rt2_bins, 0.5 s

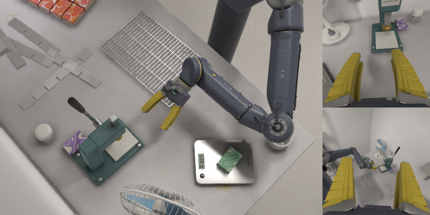R 406 -119 647, 31 91 -28, 95 -31 3, 110. L 593 299 91, 84 20 -50, 24 -97 1, 77. Camera 899 764 1488, -23 -32 -92, -85 52 3

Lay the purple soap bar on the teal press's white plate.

0 128 128 128 128 128 128 0 185 56 123 130 122 122 77
